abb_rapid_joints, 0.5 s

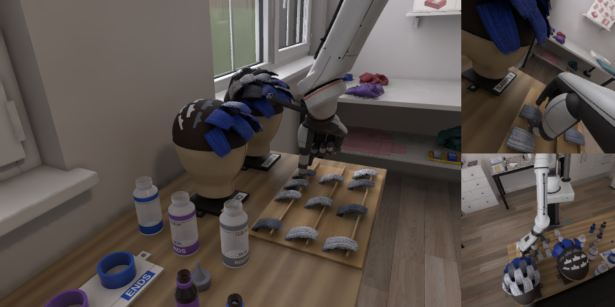R joints 12 41 112 -97 33 139, 627 -212 52, 15 4 -99, 27 -96 0, 26, tips 21 34 176, 22 100 178, 9 62 105, -14 57 94, -31 55 85. Torso joints 541. Base. Camera 189 511 449, 66 -64 -39, -71 -70 -4
MoveAbsJ [11.9,40.6,112.3,-97.3,33.1,138.5], vmax, fine, tool0;
g_MoveTo 25.6;
Set_thumb [20.9,34.1,176.0];
Set_index [21.7,100.0,177.8];
Set_middle [8.9,62.1,105.1];
Set_ring [-14.0,57.0,93.6];
Set_little [-30.6,55.2,84.6];
Set_torso [540.5];
Set_base [0.0,0.0,0.0];

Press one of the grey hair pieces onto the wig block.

MoveAbsJ [12.2,43.1,111.7,-101.6,32.8,143.5], vmax, fine, tool0;
g_MoveTo 17.0;
Set_thumb [21.6,39.7,176.5];
Set_index [21.7,93.0,177.4];
Set_middle [8.8,62.3,105.5];
Set_ring [-14.1,57.0,93.5];
Set_little [-29.5,55.2,84.1];
